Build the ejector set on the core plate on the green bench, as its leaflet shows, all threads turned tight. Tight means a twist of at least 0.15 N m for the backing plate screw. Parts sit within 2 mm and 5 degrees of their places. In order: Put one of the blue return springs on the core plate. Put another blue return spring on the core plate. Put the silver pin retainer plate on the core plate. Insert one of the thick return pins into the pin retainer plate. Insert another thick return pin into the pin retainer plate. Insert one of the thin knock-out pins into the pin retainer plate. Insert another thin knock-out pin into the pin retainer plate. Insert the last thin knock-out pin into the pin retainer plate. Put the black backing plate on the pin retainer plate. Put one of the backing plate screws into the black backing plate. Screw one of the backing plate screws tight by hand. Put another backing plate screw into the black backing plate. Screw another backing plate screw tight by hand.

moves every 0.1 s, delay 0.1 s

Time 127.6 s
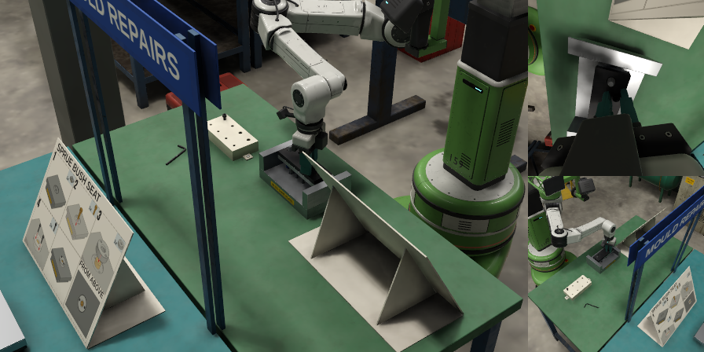C537 R519787627500600500458500409018e494714708

R500500500500446500500
R500499500500446500500
R500499500500446500500e500500500
R500499500500446500500
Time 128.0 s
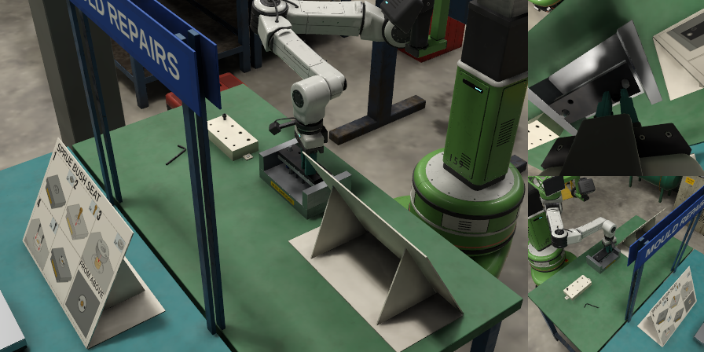C537 R519787626500600500537500407018e494715708

R501500500500446500500e500499500
R500500500499450500482
R500499501499466500500
R500500501500484500500
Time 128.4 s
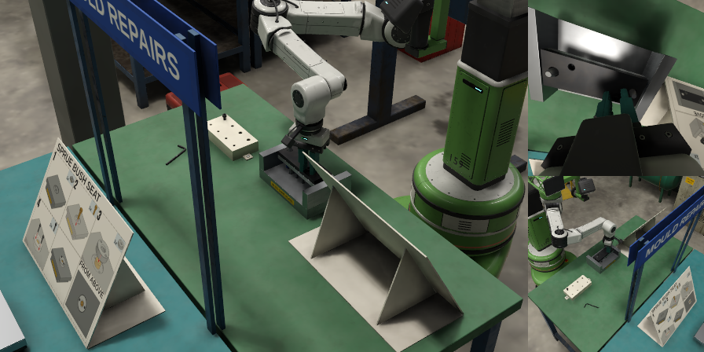C537 R519787626500600500592500460018e494715708

R500500500500494500500
hold
hold
hold
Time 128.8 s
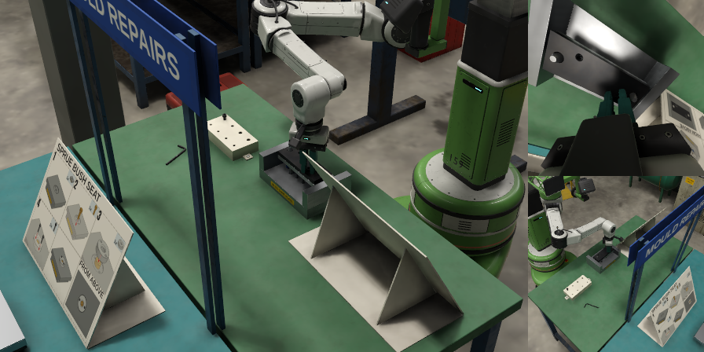C537 R519787627500600500597499475012e494716709

hold
hold
R500499500500523500500e500497500
R500499500500545500500
R500499500500553500500e501497498
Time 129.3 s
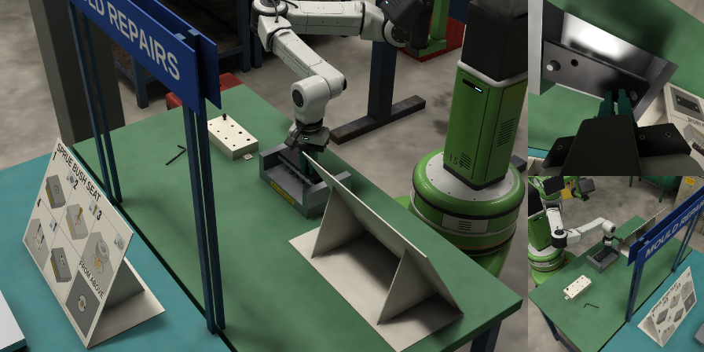C537 R519787627500600500588499453012e494715709

R500499500500554500500
R500499500500554500500
R500499500500554500500e500499499
R500499500500554500500
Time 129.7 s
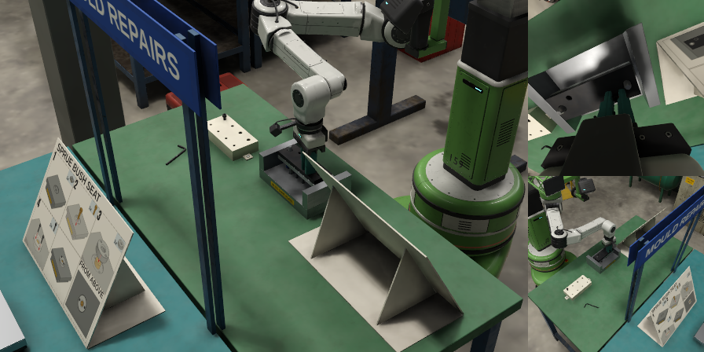C537 R519787627500600499528499404012e494715709

R500499500500554500500e501496497
R500499500500554500500
R500499500500554500500e500498500
R500499500500554499500
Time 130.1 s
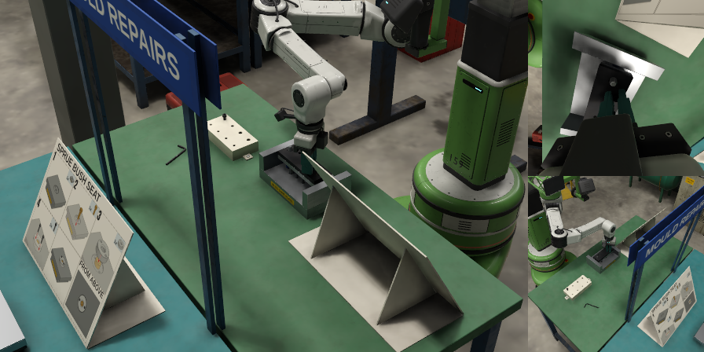C537 R519788627500600499450499413012e494714708

R500499500500554499500e501497498
R500499500500554500500
R500499500500554500500
R500499500500554500500e500499500
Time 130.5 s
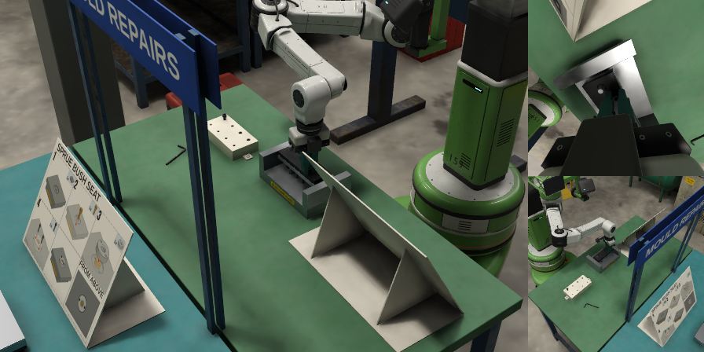C537 R519788627500600500403500476012e494714708

R500499500500554500500
R500499500500554500500e500498500
R500499500500554500500e500497500
R500499500500554499500
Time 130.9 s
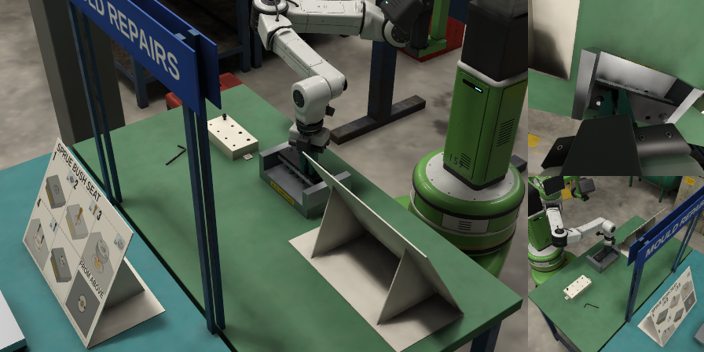C537 R519788627500600500416500554012e494714708

R500499500500554499500e501497499
R500499500500554500500
R500499500500554500500
R500499500500554500500e500498500
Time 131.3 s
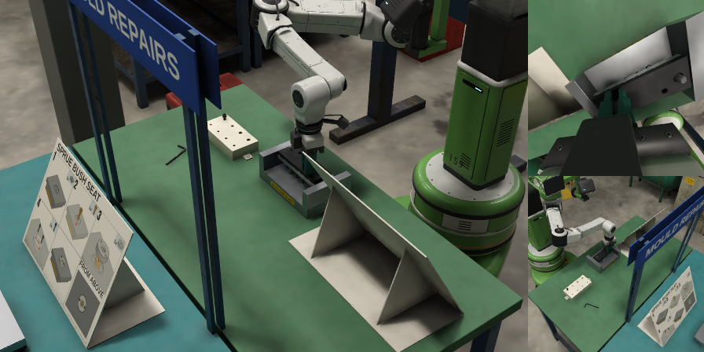C537 R519788627500600500480500598012e494713708

R500499500500554500500
R500499500500554500500e501497498
R500499500500550500510
R500499500500534500506
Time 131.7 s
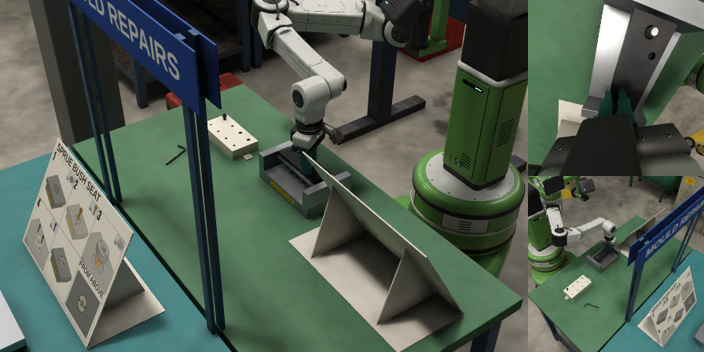C537 R519788627500600500556500583012e494712708

R500499500500516500500
R500499500500506500500
hold
hold
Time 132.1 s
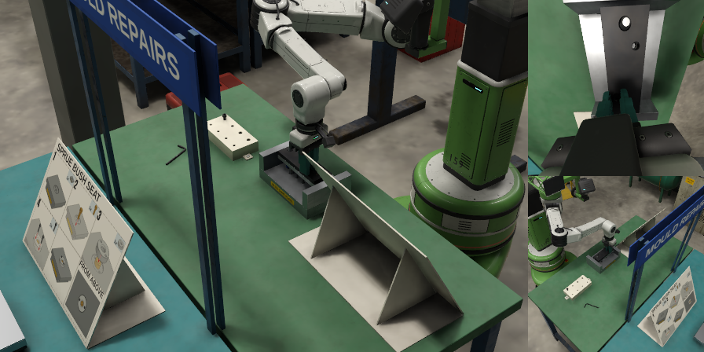C537 R519787627500600500574500567018e494712708

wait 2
R500500500500477500500e500498500
R500500500500455500500
R500500500500447500500e500500499
R501500500500446500500
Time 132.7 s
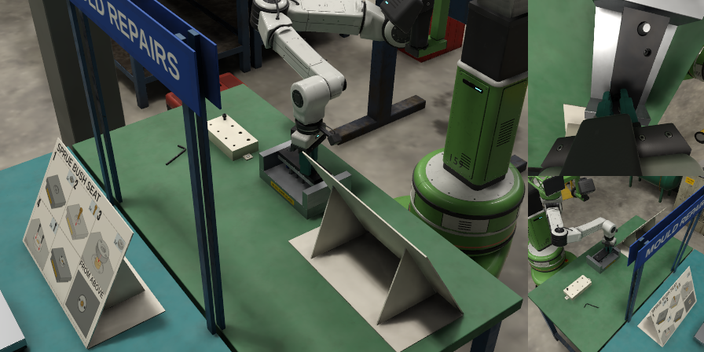C537 R519788627500600500549500587018e494712708

R501499500500446501500
R500499500500446500500e500501500
R500500500500446500500
R500500500500446500500e500499500
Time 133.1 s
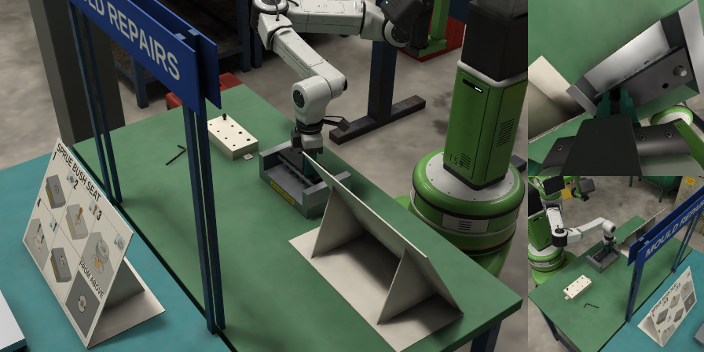C537 R519788627500600500471500596018e494713708

R500500500500446500500
R500499500500446500500
R500500500500446500500e500500500
R500500500500446500500
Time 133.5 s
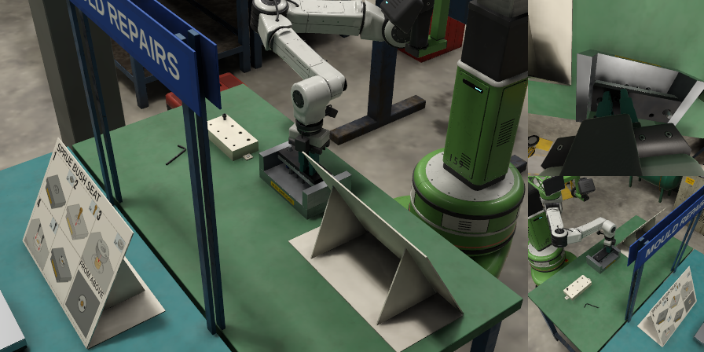C537 R519788626500600500416500554018e494714708

R500500500500446500500
R500499500500446500500e500499500
R500499501500446500500
R500500500500446500500
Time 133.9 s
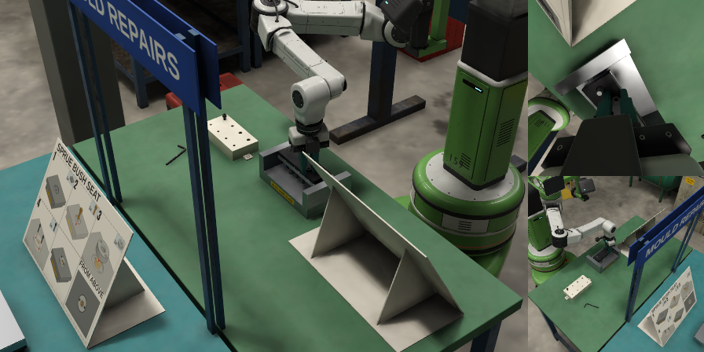C537 R519788626500600500406500467018e494714708

R500500500500446500500e500500500
R501499500499446500500
R501499500499446500500e500500501
R500500500500446500500
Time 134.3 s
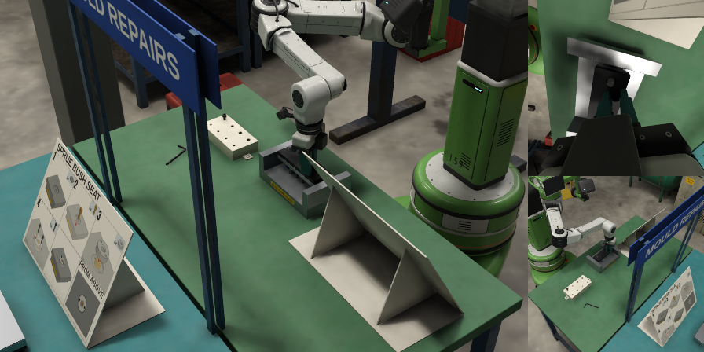C537 R519788626500600500449500414018e494714708

R500500500500446501500e500500499
R500500500500446500500
R500500500500446500500e500500500
R500500500500446500500
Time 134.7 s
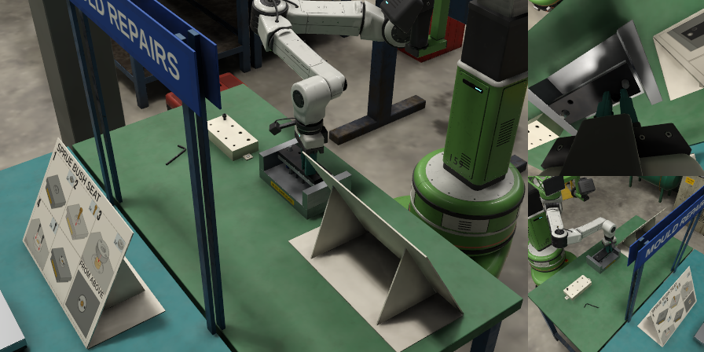C537 R519788626500600500537500407018e494715708

R500499501500446500500e500501500
R500499501500450500482
R500500500499466500500e500499501
R500500500499484500500
